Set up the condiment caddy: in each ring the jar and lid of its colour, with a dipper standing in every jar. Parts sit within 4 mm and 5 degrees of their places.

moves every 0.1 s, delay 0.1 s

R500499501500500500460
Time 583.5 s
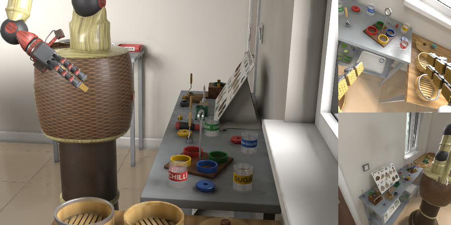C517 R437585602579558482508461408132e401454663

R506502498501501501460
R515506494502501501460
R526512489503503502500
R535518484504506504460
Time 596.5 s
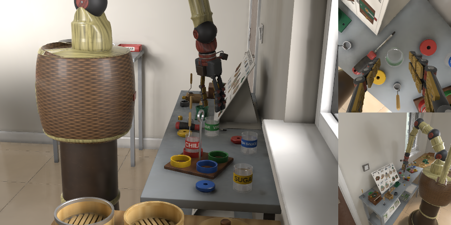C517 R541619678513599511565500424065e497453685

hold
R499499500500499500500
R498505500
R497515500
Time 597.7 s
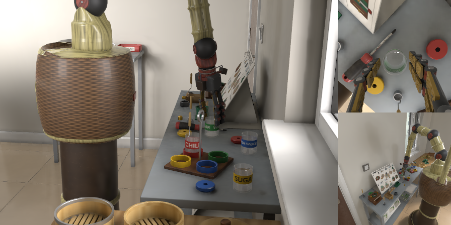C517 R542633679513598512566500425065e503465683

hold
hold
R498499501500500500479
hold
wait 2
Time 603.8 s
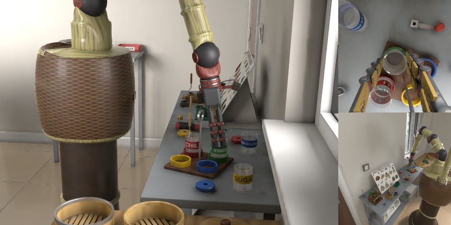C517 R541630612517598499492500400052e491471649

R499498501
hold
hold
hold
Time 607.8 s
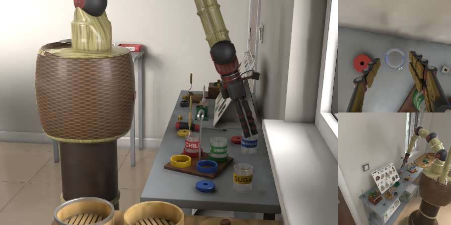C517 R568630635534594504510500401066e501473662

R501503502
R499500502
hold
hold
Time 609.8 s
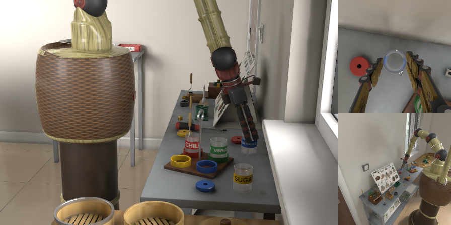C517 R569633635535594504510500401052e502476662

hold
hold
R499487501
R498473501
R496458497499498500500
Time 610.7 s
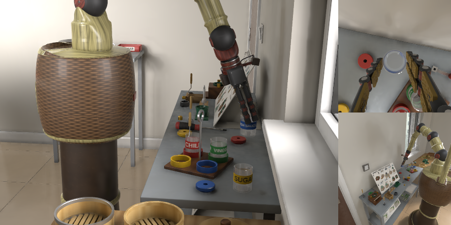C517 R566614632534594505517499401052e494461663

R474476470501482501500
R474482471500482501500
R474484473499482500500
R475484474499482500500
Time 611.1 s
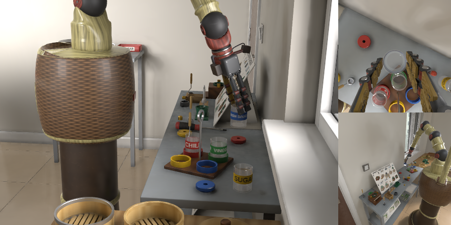C517 R556604620532594515542500409052e485457657

R475484474500482500500
R475485473500482501500
R474486472500483501500
R472488470500483500500
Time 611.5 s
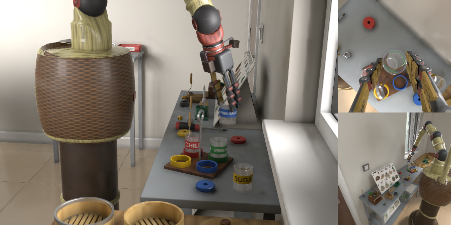C517 R546598608527594522564500423052e479458650

R471491468500482500500
R472507470499482500500
R476524475499484500500
R485540485500490500500
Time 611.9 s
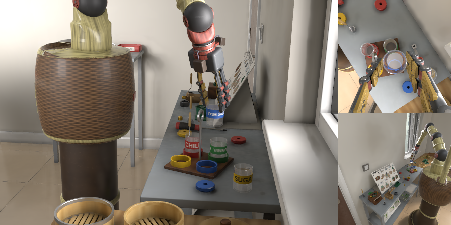C517 R534596595520594528582499443052e474462642

R494546494500495500500
R498544501
R499536503
R499525502
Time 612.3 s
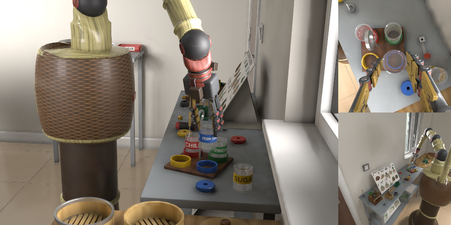C517 R530615590517593531587500452052e476476633

R498516502
R498507501
hold
hold
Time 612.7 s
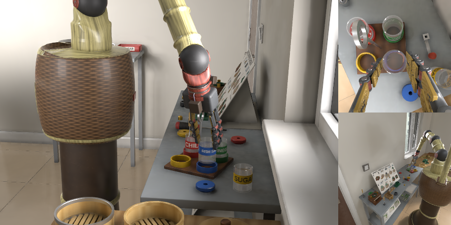C517 R530623590517594530587500451052e478482631

hold
R499499501
R500501500
R499502500
R499503501
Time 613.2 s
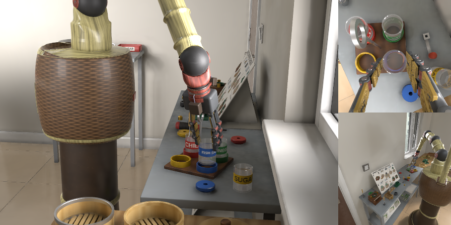C517 R530624590517594530587500451052e478483631

R499503501499500500500
R499503501
R499503501
R499504501
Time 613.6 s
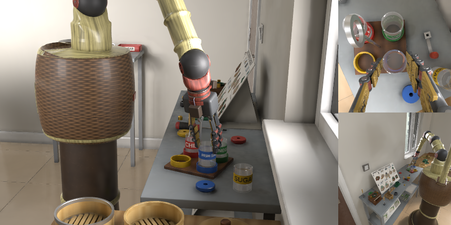C517 R530627590517594530587500451052e478484630

R499504501
R499504501
R499503502
R499503502
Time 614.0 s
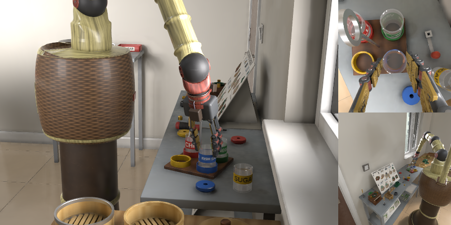C517 R530629590517594530587500451052e479486630

R499503501
R499498501
hold
hold
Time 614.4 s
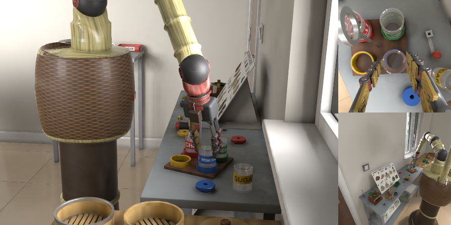C517 R530630590517594530587500451052e479487629

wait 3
R499498502500500500514
hold
hold
R499498501
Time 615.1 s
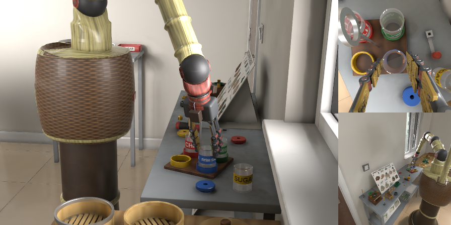C517 R530630590517594530587500451052e479487630

hold
hold
hold
hold
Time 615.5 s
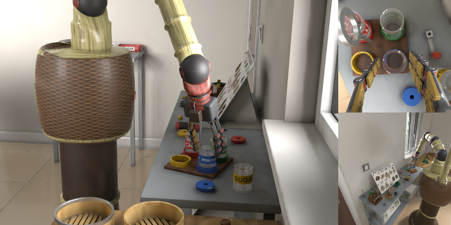C517 R530630590517594530587500451066e479487630

R500487499500501500500
R501477497500503499500
R503477493501510499500
R504485493502516499500
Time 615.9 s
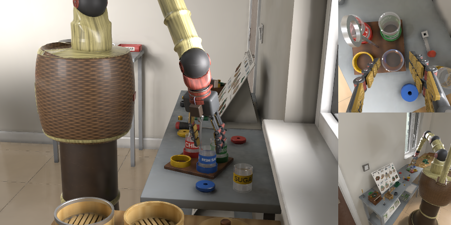C517 R531624589520594529584500446066e477483630

R506490490502518498500
R506492490502519498500
R505494491502519498500
R505494492502519497500
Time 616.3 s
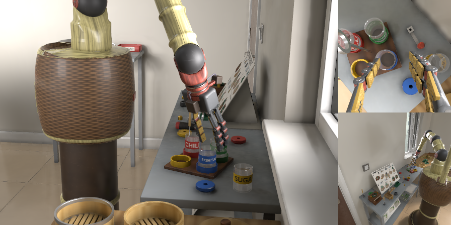C517 R534621584529592525566500425066e475481630

R505494492502519497500
R504494491501519497500
R504495491501519497500
R505497492501519497500
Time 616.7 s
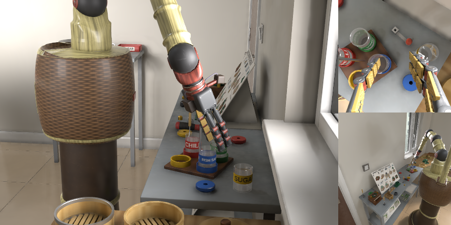C517 R536619580538591519545500411066e473480630

R505497492501519498500
R505496492500519498500
R505496491500519497500
R505497491500518497500
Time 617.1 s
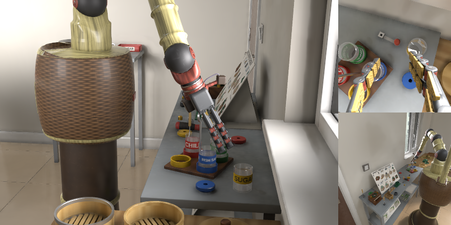C517 R538619576545589508518500402066e472478631

R504497491500519497500
R505497491499519497500
R506498490499519497500
R507498490499518497500
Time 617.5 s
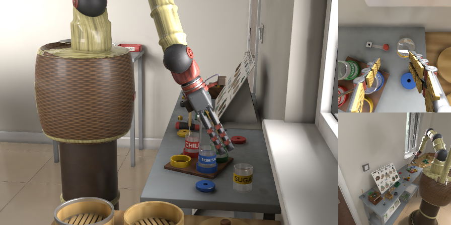C517 R541619571549587493487500401066e473476633

R506499490499517497500
R506501491499514498500
R507504493500508499500
R507507496500503499500
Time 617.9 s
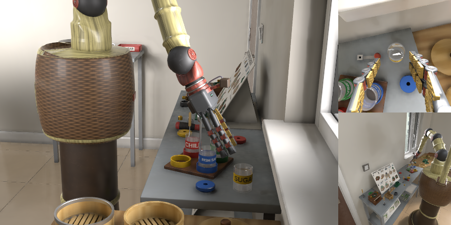C517 R544619567549585484468500405066e475477634

R504504498
hold
R498497501499500500500
hold
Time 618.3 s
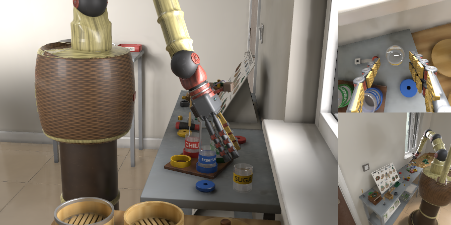C517 R546621566549585483467500406066e476479633

R499500502
R504508500
R509516497
R512521496
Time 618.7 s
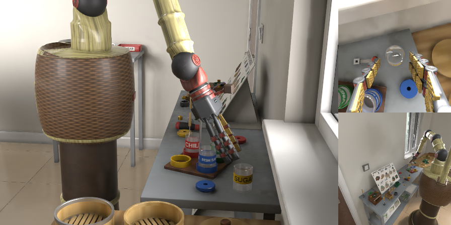C517 R547624565549585483467500406066e477481633

R512521497
R509515498
R505508499
R502502501
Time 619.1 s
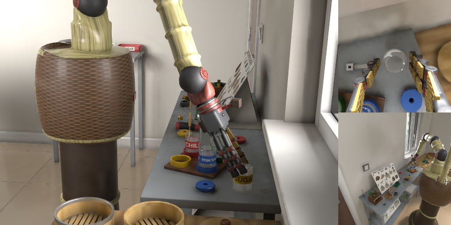C517 R552633563549585483467500406066e481491630

hold
hold
hold
R498498501500500500479
hold
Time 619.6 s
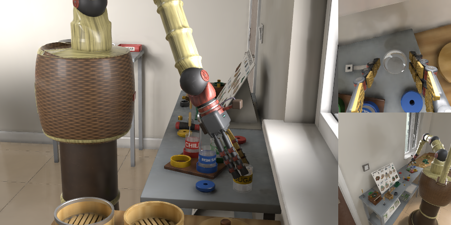C517 R553633563549585483467500406066e481492630

hold
R499498502
hold
hold
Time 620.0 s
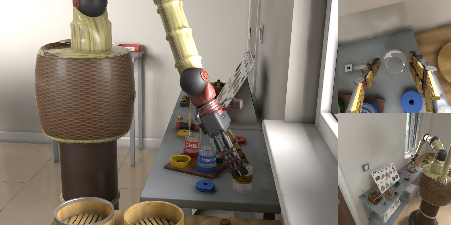C517 R553633563549585483467500406065e481492630

hold
hold
hold
hold
